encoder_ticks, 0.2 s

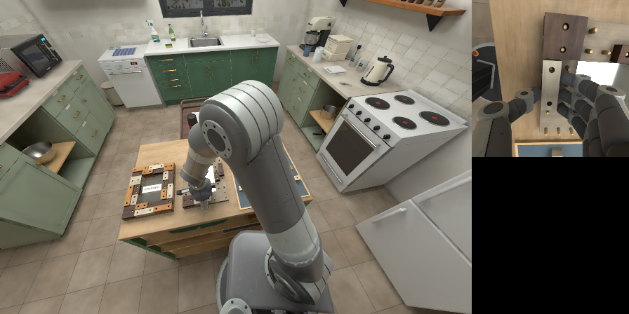R joints -47 28 4 126 -17 27 37, 350 334 48, 6 2 -100, 96 26 7, 28, tips 0 -27 176, 30 24 178, 0 24 178, -30 23 178. Torso joints 831. Base. Camera 16 160 815, 63 3 -78, 4 -100 0
1514,2368,2092,3478,1855,2357,2473,28,0,-27,176,30,24,178,0,24,178,-30,23,178,831,0,0,2048

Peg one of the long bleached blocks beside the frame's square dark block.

1520,2350,2097,3478,1855,2378,2460,39,0,-35,176,30,32,178,0,32,178,-30,32,178,831,0,0,2048
